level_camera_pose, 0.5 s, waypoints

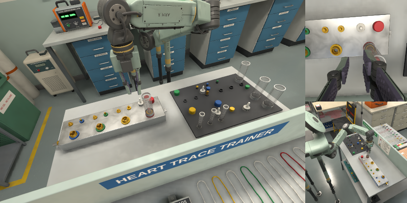R -109 324 394, -1 100 -1, 98 2 19, 24. Base. Camera 521, -8 71 70, 99 11 0
R473581349499600499598502519024 B500500500

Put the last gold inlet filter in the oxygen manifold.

R512589363500600499599500512024
